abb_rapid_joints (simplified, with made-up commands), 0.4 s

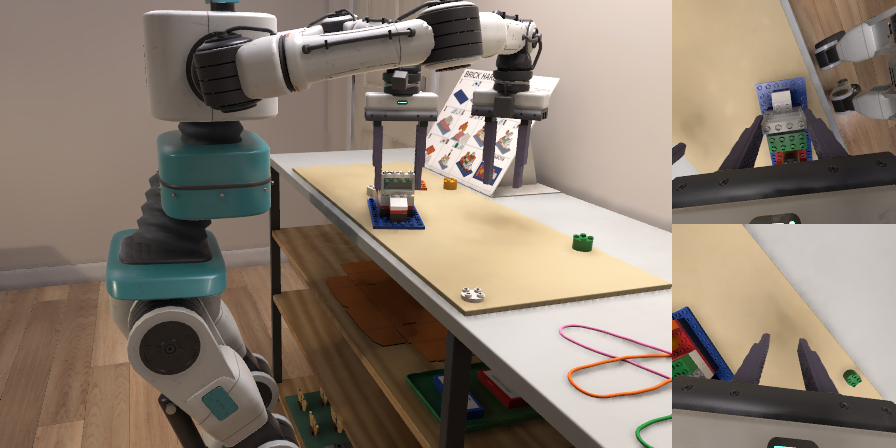R joints 101 22 -99 67 102 -89 3, 570 -145 951, 0 0 -100, 65 -76 0, 45. L joints 101 -3 -92 87 101 -88 -16, 374 -98 945, 0 0 -100, -96 28 0, 63. Torso joints 330. Base. Camera -67 -1140 1204, 28 91 -29, 96 -29 1
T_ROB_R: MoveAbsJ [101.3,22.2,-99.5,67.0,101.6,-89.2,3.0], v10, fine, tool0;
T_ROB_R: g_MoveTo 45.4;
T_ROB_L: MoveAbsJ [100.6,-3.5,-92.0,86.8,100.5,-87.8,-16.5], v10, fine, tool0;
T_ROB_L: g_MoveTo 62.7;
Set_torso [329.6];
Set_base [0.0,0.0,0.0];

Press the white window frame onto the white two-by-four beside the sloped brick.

T_ROB_R: MoveAbsJ [101.2,22.1,-99.4,66.7,101.7,-89.2,2.8], v10, fine, tool0;
T_ROB_L: MoveAbsJ [99.4,-3.7,-92.9,86.7,99.6,-87.0,-16.6], v20, fine, tool0;
T_ROB_L: g_MoveTo 51.5;
Set_base [-0.1,0.0,0.0];
